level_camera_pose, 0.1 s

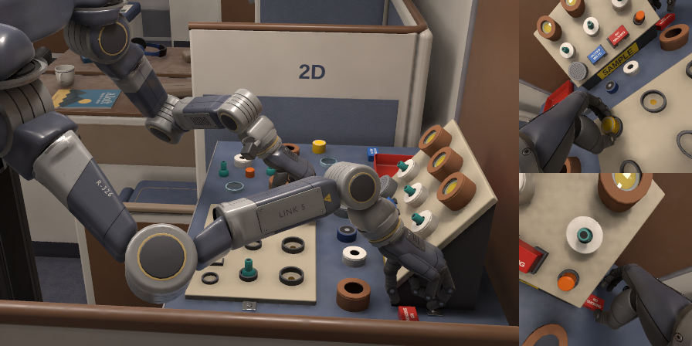R 251 643 815, 0 100 0, 99 0 -13, 42, tips 15 18 124, 24 75 125, 6 75 125, -10 40 66, -21 39 60. L 74 658 1125, 0 100 0, -100 0 7, 28, tips 15 -25 124, 24 -68 125, 6 -68 125, -10 -43 56, -22 -42 51. Base. Camera 699, 0 46 89, 100 0 0
R563661454500600500599500487042t500500500i500500500m500500500r500500500l500500500 L518665531500600500400500507028t500500500i500500500m500500500r500500500l500500500 B500500500

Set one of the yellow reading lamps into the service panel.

L518665531500600500400500507013t501489497i499507498m500504498r500501500l501501501
